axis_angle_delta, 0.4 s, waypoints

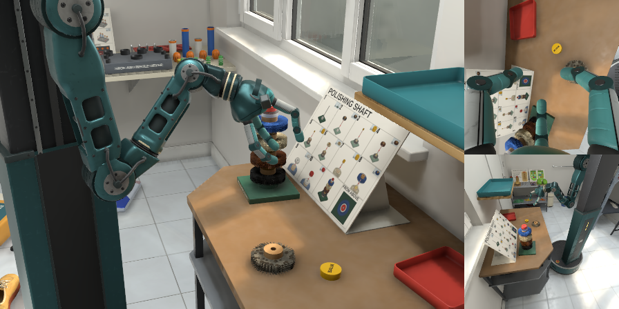R 228 376 296, 39 42 -82, -56 -60 -57, 67, tips 0 -42 153, 36 21 153, -36 21 153. Base. Camera 1034 -336 749, -74 54 -40, 59 81 0

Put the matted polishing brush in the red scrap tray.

position: 0.0 0.0 -10.3; gripper: 6.8; thumb: 0.0 0.0 0.0; index: 0.1 0.0 0.0; middle: 0.0 0.0 0.0
base: 0.0 0.0 0.0
